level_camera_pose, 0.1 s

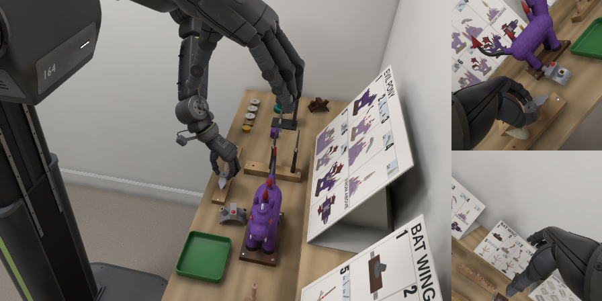R 18 193 351, 0 100 0, 97 0 -23, 81, tips 13 -10 103, 18 89 104, 3 90 105, -11 90 102, -24 88 86. L 6 727 825, 0 100 0, -92 0 40, 21, tips 13 -23 104, 20 -57 105, 5 -57 105, -8 -36 49, -18 -34 44. Base. Camera 796, 1 62 79, 100 -2 0
R505548338500600500597500477081t500500500i500500500m500500500r500500500l500500500 L501682456500600500408500540021t500500500i500500500m500500500r500500500l500500500 B500500500

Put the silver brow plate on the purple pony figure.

R504548338 L502670448500600500408500540006t501493498i500503499m500504499
